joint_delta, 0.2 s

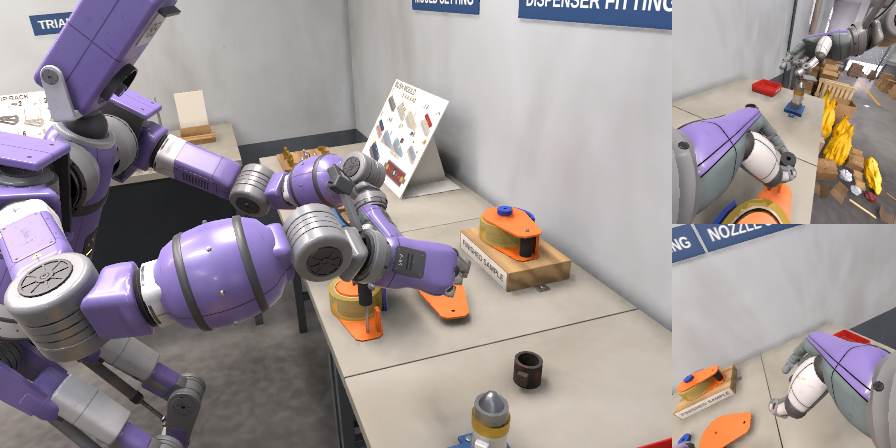R joints 106 58 -66 76 93 -40 48, 698 -281 1009, 26 72 -64, 94 -34 0, 27, tips 15 17 124, 16 76 126, 6 43 74, -10 40 66. L joints 89 0 -35 60 69 -72 9, 596 -137 913, -41 -53 -75, -79 61 0, 9, tips 15 -29 124, 16 -62 126, 6 -45 62, -10 -43 56. Torso joints 360. Camera 606 -928 1390, -6 91 -42, 100 3 -8

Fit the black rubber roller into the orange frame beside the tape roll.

Rt500500500i500500500m500500499r500500501 L496500500498500503495491t501488497i502512497m500500500r500501501
